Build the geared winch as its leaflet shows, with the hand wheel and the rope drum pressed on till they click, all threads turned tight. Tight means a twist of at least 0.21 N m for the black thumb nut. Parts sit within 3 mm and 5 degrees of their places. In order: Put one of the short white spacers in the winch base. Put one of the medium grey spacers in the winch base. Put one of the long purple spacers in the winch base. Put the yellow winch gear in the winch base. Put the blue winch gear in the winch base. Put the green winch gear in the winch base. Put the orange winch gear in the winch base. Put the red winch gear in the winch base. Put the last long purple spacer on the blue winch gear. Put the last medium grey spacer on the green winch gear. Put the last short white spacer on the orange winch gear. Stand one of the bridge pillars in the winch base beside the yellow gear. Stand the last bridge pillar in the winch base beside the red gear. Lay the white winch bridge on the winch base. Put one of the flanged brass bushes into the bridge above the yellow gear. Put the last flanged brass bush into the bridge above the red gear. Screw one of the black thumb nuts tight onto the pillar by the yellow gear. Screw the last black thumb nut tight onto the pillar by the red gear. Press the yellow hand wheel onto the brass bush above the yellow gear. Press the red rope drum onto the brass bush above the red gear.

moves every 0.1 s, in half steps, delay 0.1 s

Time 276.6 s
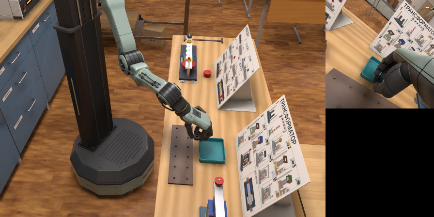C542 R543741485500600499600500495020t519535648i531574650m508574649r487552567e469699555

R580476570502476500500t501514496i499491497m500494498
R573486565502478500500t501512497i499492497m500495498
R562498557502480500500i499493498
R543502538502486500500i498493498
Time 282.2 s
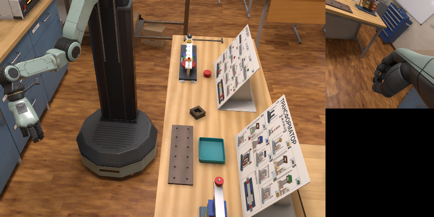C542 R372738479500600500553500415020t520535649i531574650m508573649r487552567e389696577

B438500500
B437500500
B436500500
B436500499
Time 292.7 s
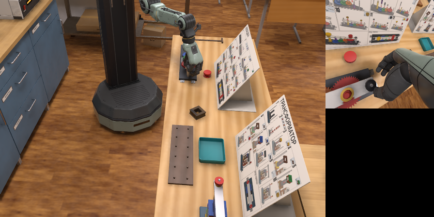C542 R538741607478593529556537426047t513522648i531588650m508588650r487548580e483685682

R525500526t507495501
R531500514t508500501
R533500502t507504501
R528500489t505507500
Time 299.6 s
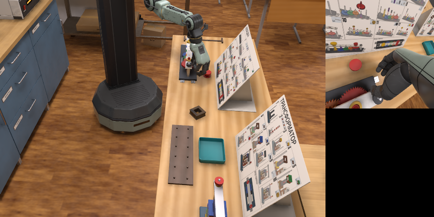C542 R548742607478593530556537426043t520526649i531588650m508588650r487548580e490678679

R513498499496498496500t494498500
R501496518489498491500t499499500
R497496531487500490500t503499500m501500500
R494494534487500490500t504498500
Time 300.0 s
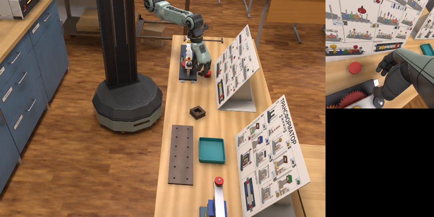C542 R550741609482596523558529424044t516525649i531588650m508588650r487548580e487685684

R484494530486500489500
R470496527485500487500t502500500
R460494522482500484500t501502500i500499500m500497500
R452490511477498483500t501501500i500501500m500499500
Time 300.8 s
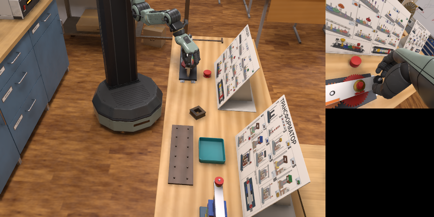C542 R538738614500600500573500432026t521535647i530581649m508579648r487549577e469706701

R503498494501430499500t497491502m501509503
R503498494501428499500t497489502i501508502m501510503
R500500497500428500500t498494501m500503501
R499500501500430500500t500499500
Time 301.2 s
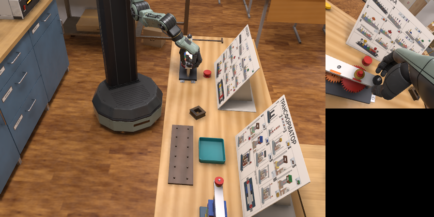C542 R538738613500600499599500486041t519526649i531585650m508586650r487549580e469698688

R499498501503432500500t500502500i500499500
R500498500503434500500t500506500i500497500m500497500
R501498499501446499500t500506500i500494500m500494500
R500498500500458500500t500506500i500494500
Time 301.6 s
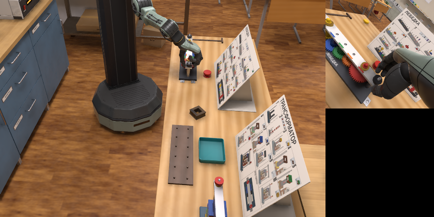C542 R538738613500600500596500529035t519529649i531583650m508584650r487549580e473688678

R499498501501462501500t500505500i500494500m500494500
R499500501501462501500t500505499i500498499m500494499
R497500500500464500500t500500499m500494500
R494500503501476501500m500495500
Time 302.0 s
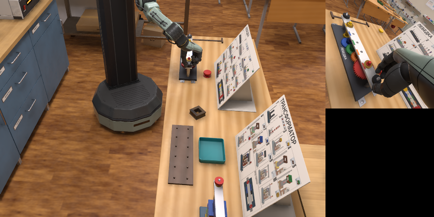C542 R538738613501600500583500555028t520533649i530585651m508576650r487549580e477675670

R496498504501490501500i500496499m500495500
Rt500499500i501496499m500494500
Rm500495500
R494500503500512503500m500494500
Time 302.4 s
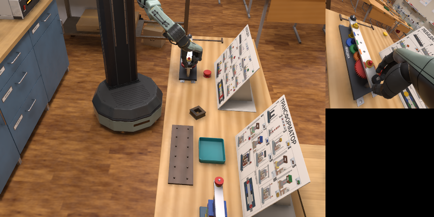C542 R538738613501600500579499561027t520531648i531584650m508570651r487549580e479669667

R496502501501528501500t500510498i499495499m500495497r500500499
R496502501500528500500t502522494i498490497m499489493r500500496
R496502501500516500500t503532488i498485495m499483490
Rt504530489r500500496
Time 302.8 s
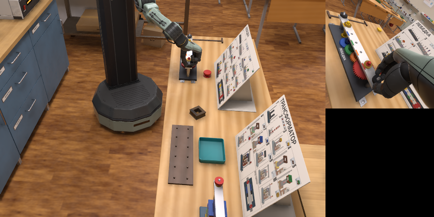C542 R538738613500600500588500548019t519536648i530577648m508570650r487549577e476678671

Ri499489497m499481491r500500497
R500500506r500500497
Rt503529489r500500497
Rr500501497
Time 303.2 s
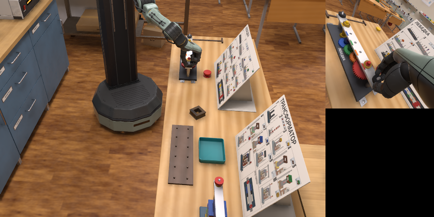C542 R538738613501600500588500547018t519536648i530576648m508570650r487549573e476679672

R500500503501512501500
R500500503501532501500r500501497
R499500504500548500500
R499500504500556500500
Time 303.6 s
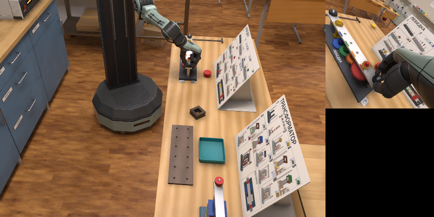C542 R538738613500600500596500528018t519536648i530576648m508570650r487550569e473686677

R501500504500562500500t504530489r500501498
R501500504500570500500
R501500504500576500500
R503500506500574500500
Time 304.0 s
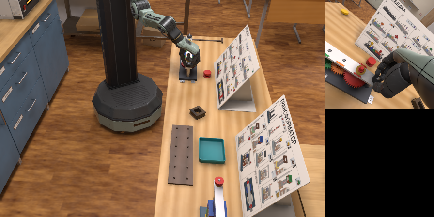C542 R538738613500600500599500485018t519536648i530576648m508570650r487551567e470696686

R503500506500572500500
R504500504499572499500
R504500504499572499500
R504500504500570500500
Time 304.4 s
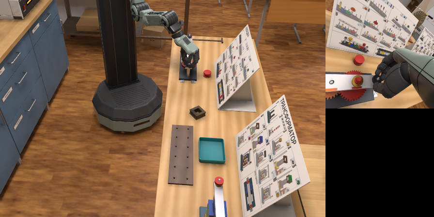C542 R537738613500600500576500436018t518536648i530576648m508570650r487551567e468704698

R506500503500570500500
R506500503499570501500
R506500503499570501500
R506500503499570499500t509530489m499480490r499501500
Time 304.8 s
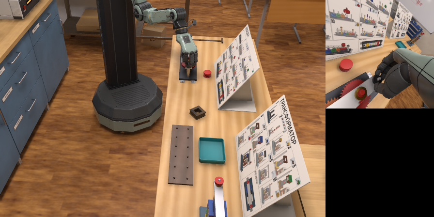C542 R537738613500600500528501404018t514536647i530574648m508571651r487551567e473706705

R504500501499572499500
R503500500500576500500t514530489m498478489
R504500501500570500500
R504500501499552501500t518531489i499494498m496477489
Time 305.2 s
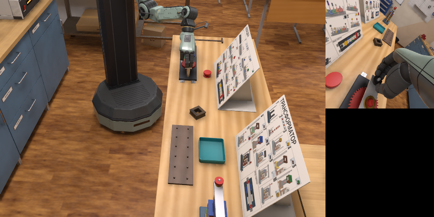C542 R537738613500600500476500403016t510537647i530573648m510571651r486552567e482702704

R507500501500536500500
R501500499500494500500t520530489i498492497m500483491
Rt520529489i497490497m503487494
hold
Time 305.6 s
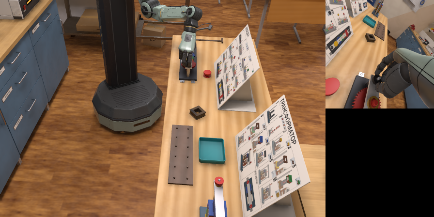C542 R536738614499600500472500404014t515538647i531575648m507566649r486552567e483702704

hold
Rt516530489i497487496
R507500496499506499500
R507500496499528499500t517530488
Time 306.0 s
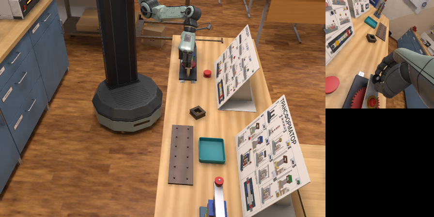C542 R536738614499600500471500404014t515538647i530576649m507565649r486552567e483701704

R507500496500546497500
R509500494499534499500
R511500492499514499500t507528490i499490497m500490494
R511498492
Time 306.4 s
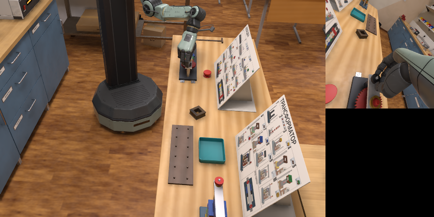C542 R536739614499600500451500413007t514540646i530576649m507556645r486552567e487698701

hold
R510500490499506499500t510530489i498484495m499495499
R510500490499526499500
R509500492499544499500
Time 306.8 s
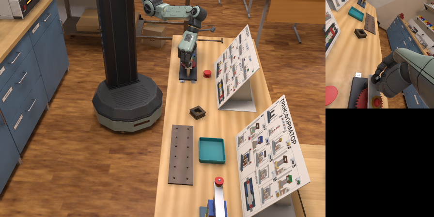C542 R536738614500600501447500415005t512540647i530575649m507554644r486552567e488697701

R509500492499534499500m500495498
Rt513530489
Rt512531489i498485496m500492497
hold
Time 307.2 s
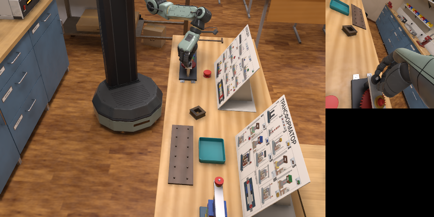C542 R536738614499600501433500426004t511541647i531574649m506555645r486552567e492692698

Rt512530489
Rt510520494i498492497m500501500r501499503
R511500489t508501499i499503499m501517503r501497507
Rt508486502i500511501m501528505r500498507
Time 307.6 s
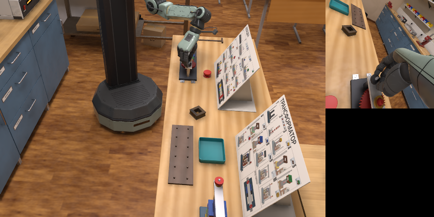C542 R536738615499600501433500426007t512541647i531575649m508557645r487550571e492692698

Rt508483502i500512501m501524504r500499507
Rt510485502i500509501m500521503r500499506
Rt503494500i499503500
Rt500500499m500505501
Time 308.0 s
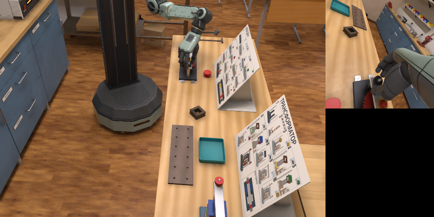C542 R537738613500600500432500426044t521524649i531587650m508586650r487548579e493692697

Rt499502500m499500500
R499498501t499502500m500499500
R499500501
R499500501
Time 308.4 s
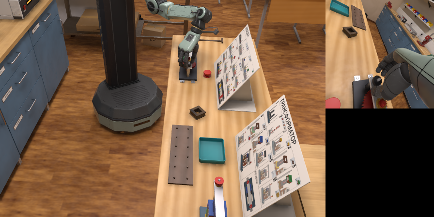C542 R537738613500600500432500427042t520526649i530587650m508587650r487548579e492692697

hold
hold
hold
R504500499i500499500m500499500
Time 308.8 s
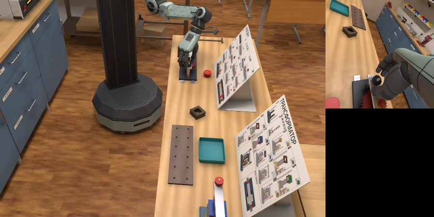C542 R537738613500600500432500427042t520526649i530587650m508587650r487548579e492692697

R506500500500494500500t500506499i500496499m500497499r500500499
R506500500500468500500t500501500i500498500m500498500r500500501
R501502501500438500500t500503500i500498500m500498500r500501500
R497500500499426499500t499498500i500501500m500501500r500500501
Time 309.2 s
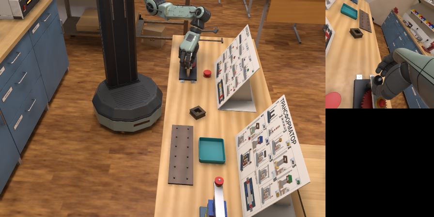C542 R538738613500600500452500412037t520529648i530584650m508584650r487548580e488697701

R497500500499426499500m500501500
R497500500500426500500
R500502500500426500500
R500500500499428499500
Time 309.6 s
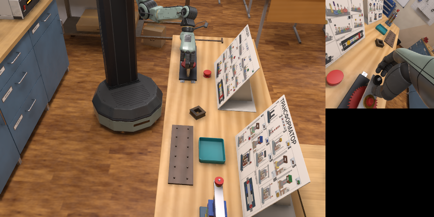C542 R538738613499600500500500400039t519527648i530585650m508585650r487548580e479704705

R500500500499430499500
R500500500500432497500
R499500499500432497500
R499500499501432499500
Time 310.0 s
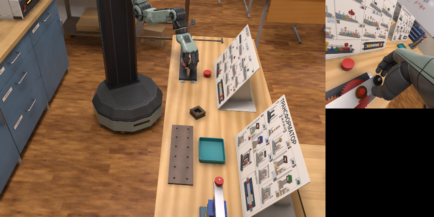C542 R538738613500600499556500417039t519527648i530585650m508585650r487548580e470707703

R500500500501432499500
R500500500501432499500
R499500499501432499500
R499498499501444499500
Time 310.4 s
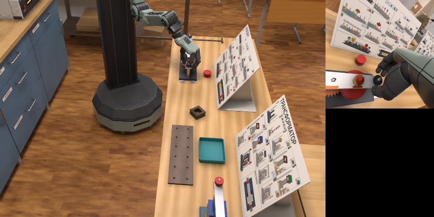C542 R538738613500600499590500457039t519527648i530585650m508585650r487548580e468703695

R500498500501472499500
hold
R499500501
hold
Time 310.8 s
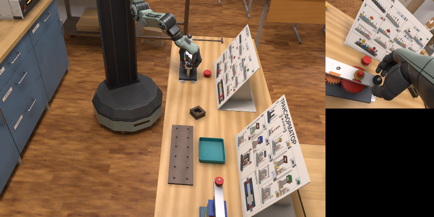C542 R538738613500600500595500468039t519527648i530585650m508585650r487548580e469701692

hold
hold
R501502499
R503502497
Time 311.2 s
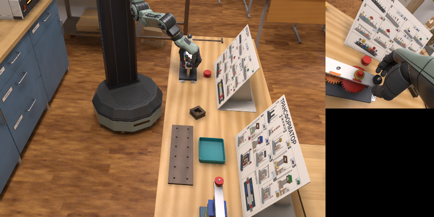C542 R538738613500600500595500468039t519527648i530585650m508585650r487548580e468701692

hold
R500500500
hold
Rm500499500
Rt500504500i500496500m500496500
R499498501m500495500
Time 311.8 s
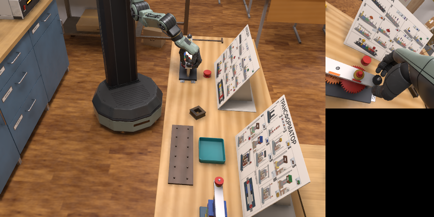C542 R538739613500600500595500468039t519527648i530585650m508585650r487548580e469701692

Ri500496500m500495500
Rt500503500i500496500m500495500
Ri500496500m500495500
Rt500503500i500496500m500495500
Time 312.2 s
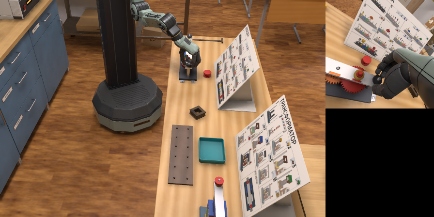C542 R538738613500600500595500468029t519531648i530580650m508579650r487548580e468701692

R500500500500518500500t500503500i500496500m500495500
R500500500500540500500t500499500i500496500m500498500
R501500501500534500500t501508498i500497499m500496498r500500499
Rt503521494i499491497m499491496r500500497
